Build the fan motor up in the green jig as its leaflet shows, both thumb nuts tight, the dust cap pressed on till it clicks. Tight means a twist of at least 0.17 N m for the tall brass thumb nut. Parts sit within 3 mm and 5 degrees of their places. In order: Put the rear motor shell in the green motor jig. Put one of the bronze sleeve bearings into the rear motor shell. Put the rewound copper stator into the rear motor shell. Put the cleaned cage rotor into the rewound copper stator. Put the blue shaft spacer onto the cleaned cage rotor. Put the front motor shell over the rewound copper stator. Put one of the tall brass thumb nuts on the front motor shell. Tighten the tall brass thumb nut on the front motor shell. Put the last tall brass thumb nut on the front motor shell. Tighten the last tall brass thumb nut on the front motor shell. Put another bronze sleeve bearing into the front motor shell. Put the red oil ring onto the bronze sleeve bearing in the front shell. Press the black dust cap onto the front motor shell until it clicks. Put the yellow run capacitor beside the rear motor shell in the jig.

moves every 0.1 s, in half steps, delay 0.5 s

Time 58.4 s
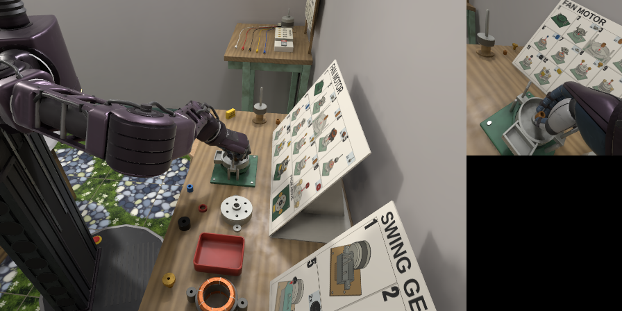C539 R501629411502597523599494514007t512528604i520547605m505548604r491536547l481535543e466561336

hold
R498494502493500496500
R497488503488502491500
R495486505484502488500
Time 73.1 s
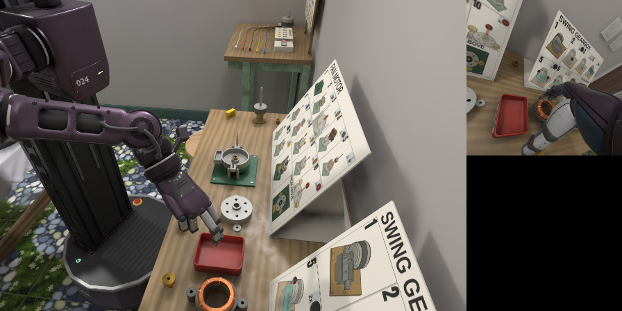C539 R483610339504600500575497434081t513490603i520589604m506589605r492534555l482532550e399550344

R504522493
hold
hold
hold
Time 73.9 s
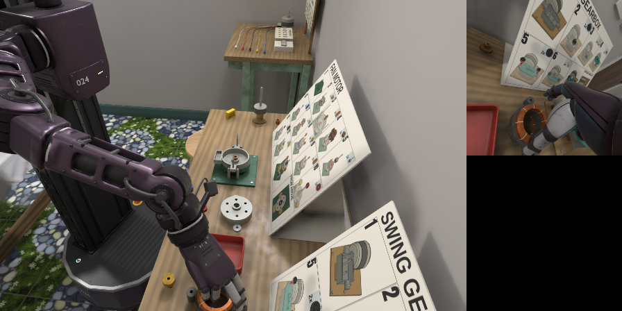C539 R493624315500600500569500428081t513490603i520589604m506589605r492534555l482532550e414562351

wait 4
R493512503
R489526502500502498500
R492536500
R496536501
R497536503
R499530504
R500520502
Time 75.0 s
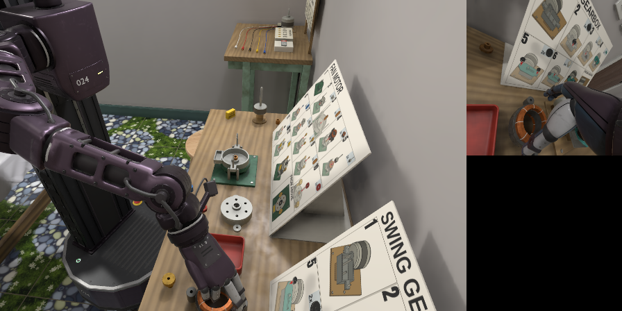C539 R493625316500600500569500428081t513490603i520589604m506589605r492534555l482532550e414562351

R500506502
hold
hold
hold
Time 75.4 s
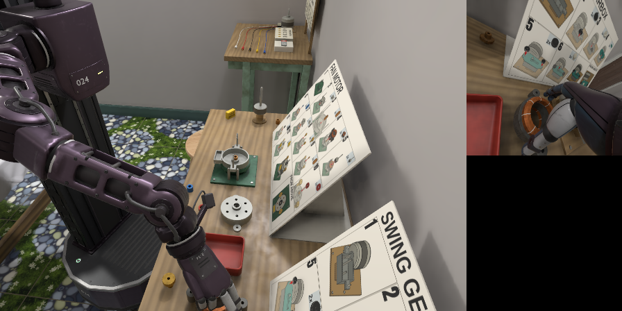C539 R491632315500600500569500427081t513490603i520589604m506589605r492534555l482532550e414566351

hold
hold
hold
hold
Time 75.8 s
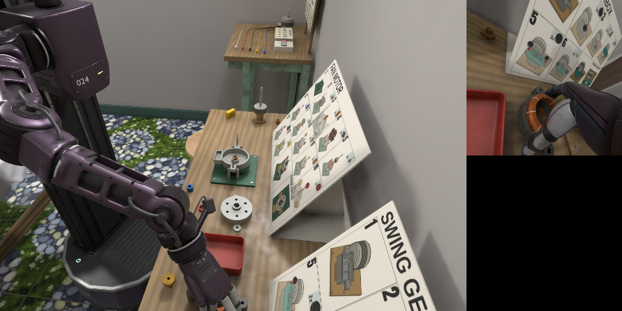C539 R492635315500600500569500427081t513490603i520589604m506589605r492534555l482532550e414568351

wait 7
R498498502500498502500t500509501i500490501m499494500
hold
Rt500508501m500494500
R499498504t500501501i500498501m500494501
Rt500517502i499490502m500492501r500500499
Rt501533499i499481501m500486500r500500498l501501498
Rt503547493i498474500m500479498r500500497
Rm500478498
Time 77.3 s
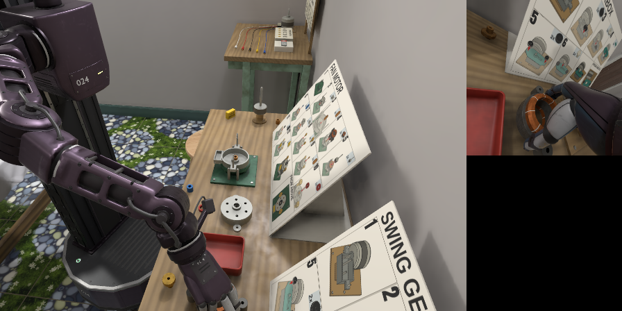C539 R491635315500600500569500428075t513496604i520582604m505584605r492534555l482532550e414568352

Ri498474500r500500498l500500498
Rr500500498l500500498
Ri498473499r500500498
R500486502e502488498
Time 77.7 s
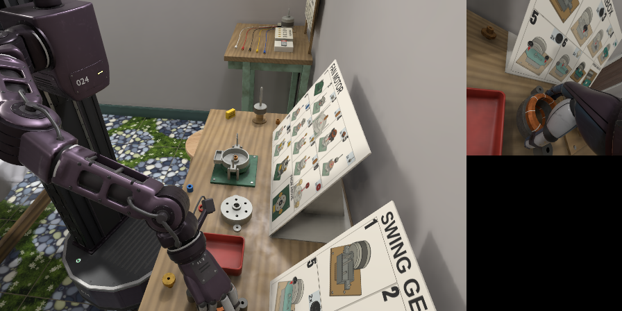C539 R491635315500600500569500428071t513498605i520582605m505582605r492534554l482533549e414568352

R500464502r500500498l500500498e495474495
R500440508500496500500e488460489
R500418518498486498500
R500414535498476500500r500501498l500501499
R503424552500468500500
R504440566502464500500
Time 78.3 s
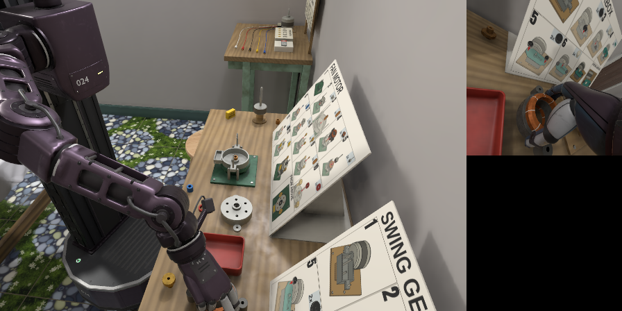C539 R491634315499600500569501428070t513499605i521582605m505582606r492534550l482533546e414568351

R506452575500462500500
R505460577500462500500m500479497r499501499l500501499
R507464581500462500500e492478498
R504468583502462500500
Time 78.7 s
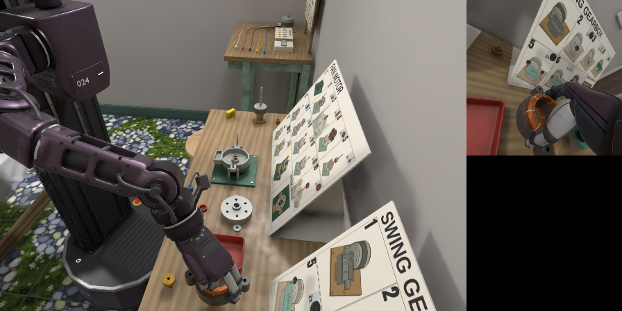C539 R492620319500600499577500436070t513499605i521582605m505582606r492534548l482534544e410559349

R506470583500462500500
R506474585500462500500
R506476583500460500500
R506478585502462500500
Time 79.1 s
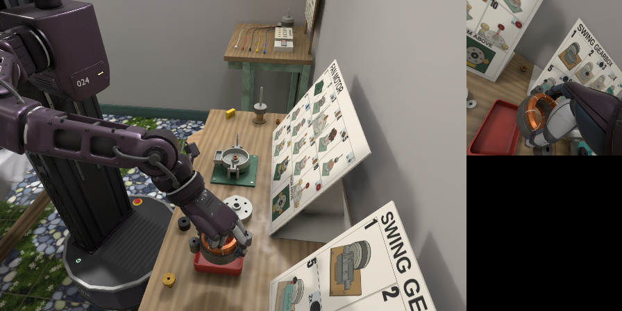C539 R493612333500600499591500458070t513499605i521582605m505582606r492535547l482535543e406554347

R506480585502462500500e514492509
R506482585500462500500e514496509
R506482583500462498500e516500510
R506484585500462500500e520502513
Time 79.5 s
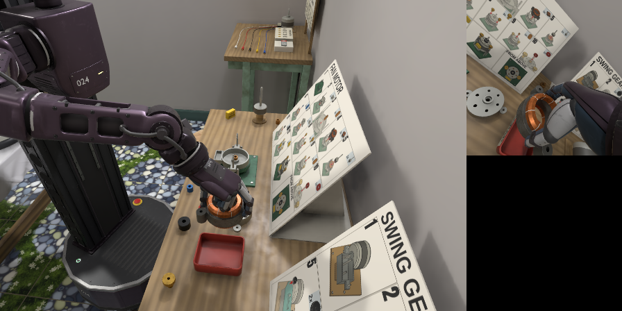C539 R494608348500600499598500481070t513499605i521582605m505581606r491535547l482535543e406551347

R506488585502462500500e525502516
R505488587502462500500e529502519
R504490585500462500500e532502521
R506490585500462500500e534508524
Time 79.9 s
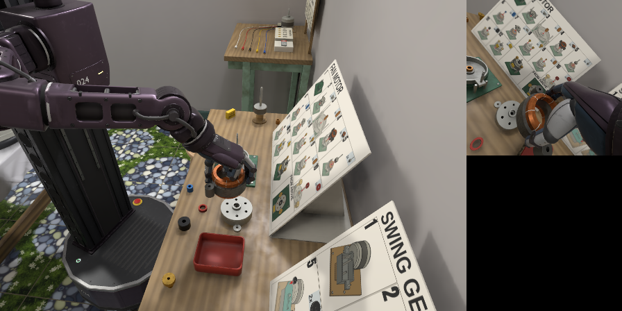C539 R496605366500600499599500511070t513499605i521582605m505581606r491535547l482535543e408550348

R506494585500462500500e535510526
R506496585500462500500e537514529
R504500585500462500500e536514531
R505506577502466498500e534520530
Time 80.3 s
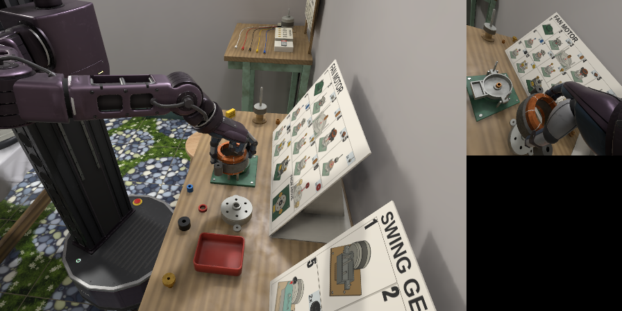C539 R498604383500600500593500537070t513499605i521582605m505581606r491535547l482535543e413551351

R504514564502470498500e534522530
R501520543500480500500e524522522
R499524524500490500500e515516514
R498518510
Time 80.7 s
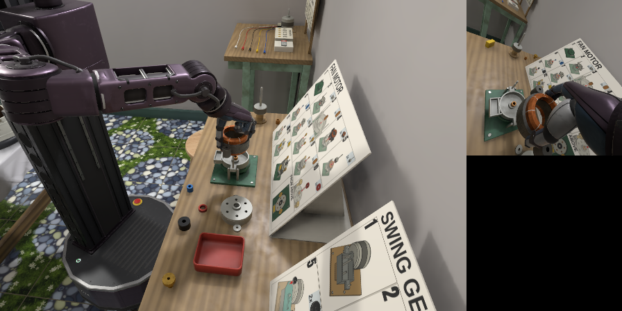C539 R499604400500600499580501561070t513499605i521582605m505581606r491535547l482535543e421553357

R499508504
hold
hold
hold
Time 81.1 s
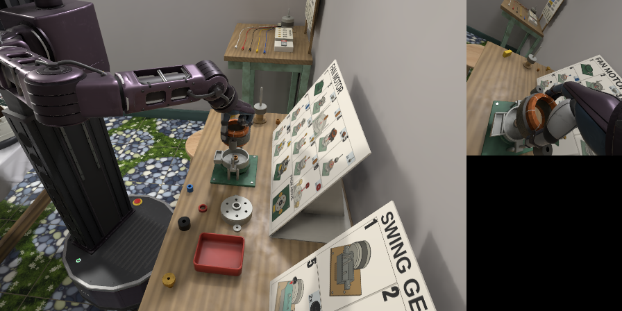C539 R500608411500600500567500574070t513499605i521582605m505581606r491535547l482535543e427557362

hold
R497504503498500498500
R497512503
R497510503498498498500
R499502504
R497498503
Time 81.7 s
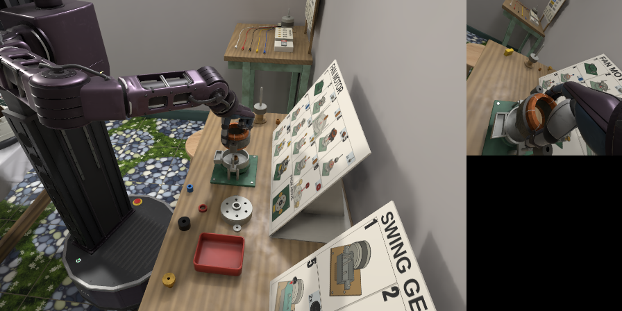C539 R500611411500600500567500574070t513499605i521582605m505581606r491535547l482535543e428559363

R497498505
R495496503
R498496502
R498496502
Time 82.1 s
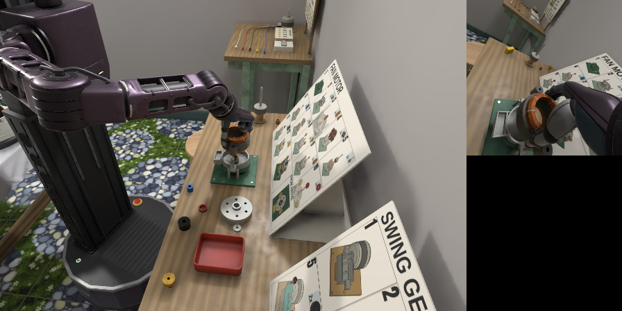C539 R500613411501600499567500575070t513499605i521582605m505581606r491535547l482535543e428560363

R499498504
R499498504
hold
hold
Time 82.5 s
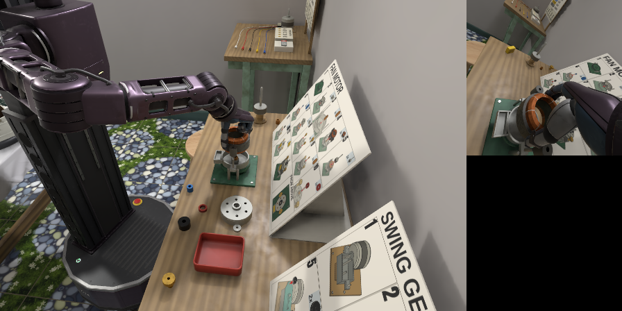C539 R500614412502600499566500575070t513499605i521582605m505581606r491535547l482535543e428560363

hold
hold
R497508503
R498522502t502544493i497473499m501479497r500501500
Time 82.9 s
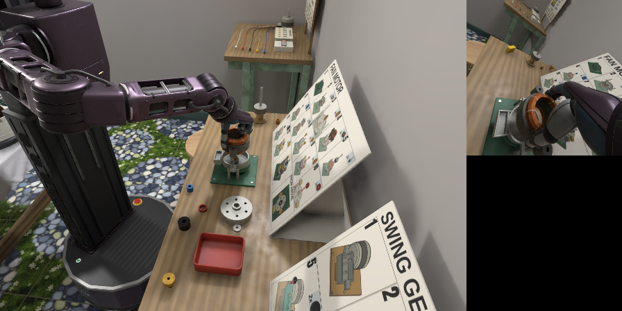C539 R500615412502600499566500575070t513499605i521582605m505581606r491535547l482535543e428561363

R498532502
R500532502
R499528504
R497520503
R497508503
hold
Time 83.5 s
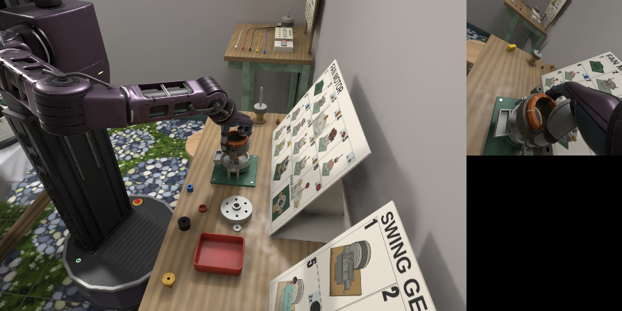C539 R500617412502600499566500575070t513499605i521582605m505581606r491535547l482535543e428562363

hold
hold
hold
R499500504t500523500i498486501m501489500
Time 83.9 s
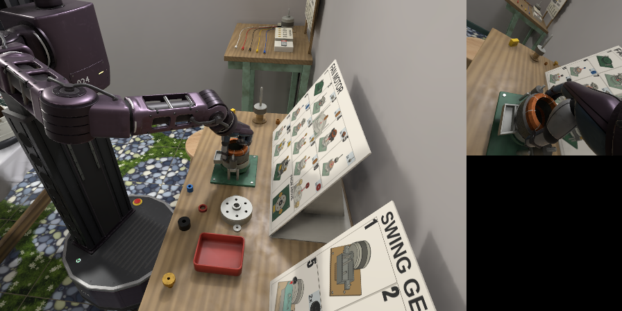C539 R500624411501600499566500575070t513499605i520582605m505582606r491536547l482535543e428567363

Rt500499500i500500501m500499500
Rt500498500i500502500m500502500
Rt500497500i500504500m500504500
Rt500495499i500505499m500507500r500500501l500500501
Rt500494499i500506499r500497503l501497503
Ri500503499r500498505l500499503
Rr500499503l500499505
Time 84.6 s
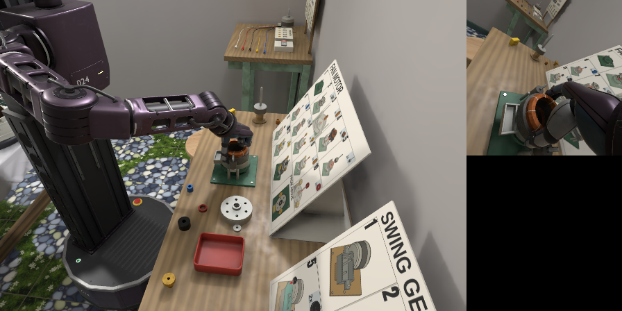C539 R500625412502600499566499575071t512498605i520582605m505582606r491536547l482535543e428567364

Rr500500502l500500504
Rr500500502
Rl501499502
Rr500500502l501500501
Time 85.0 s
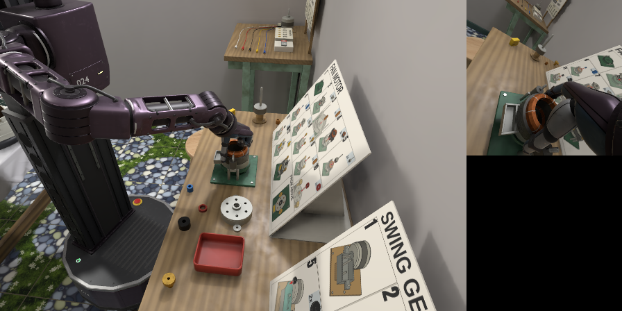C539 R500625412502600499566499575081t512492604i520588604m505589606r492535548l482534544e428567364

Rr500500502
hold
R500488502r500500502
R500472502r500500501
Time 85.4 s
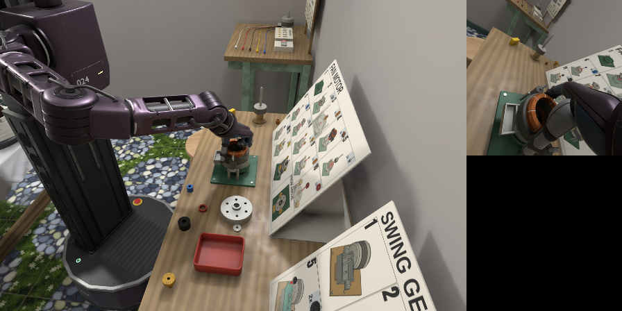C539 R500625412502600499566500575081t512489603i520589604m505590606r492534553l482533549e428567364

R498462502e497470495
R497460503e500470498
R499470504
R500484502
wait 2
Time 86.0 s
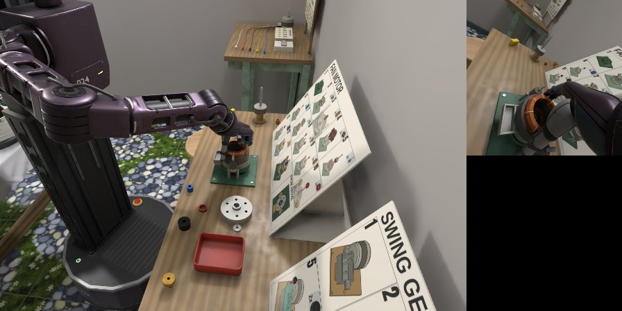C539 R500623411502600499566500575081t512489603i520589604m505590606r492534555l482533550e428566363

hold
R504482509507508508500t500512502i500484502m501488500
R508466518513516515500
R514460530520522519500t500513501i500486501m500489500
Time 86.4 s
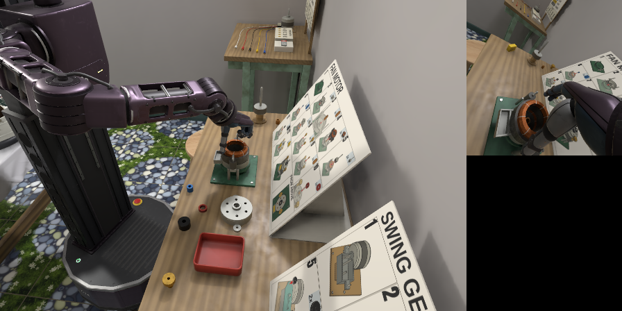C539 R500617412502600499566500575081t512489603i520589604m505590606r492534555l482533550e428562363

R517466536522522519500t500510500i500490500m500489500
R518472539522524519500t500509499i500491499m500488499
R517478543524524520500t500510499i500490499m500488499
R517480545525524518500t500511500i500492500m500488500
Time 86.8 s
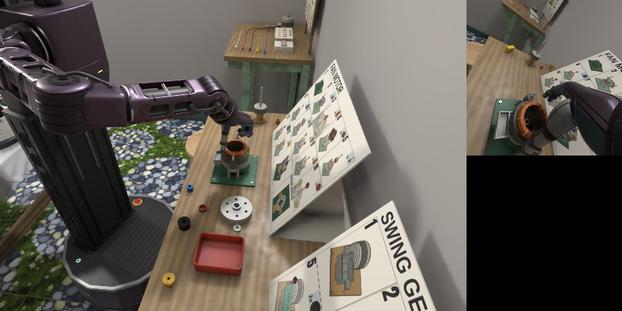C539 R501615412498600502569500573074t512495605i520581606m505583606r492534555l482533550e428561363

R517484543525524518500t500511500m500495500
R519484545527524516500t500505500i500495500m500495500
R519488545528524514500t500503500m500497500
R519490545528524512500t501502500m500498500e509508516
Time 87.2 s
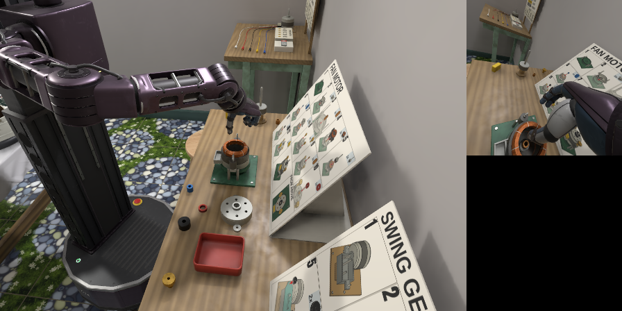C539 R504608419486597519580500560047t512508605i520566605m505568605r492534555l482533550e432560368

R519490545528524512500t502516496i499492498m500493498r500500499l500500499
R519490545530524511500t501506499i499497499m500497499r500501500l500499500
R516492547531524509500t500498500i500502500m500500501r500500501
R516494547529526506500t499493502m500503501r500500501l500500501
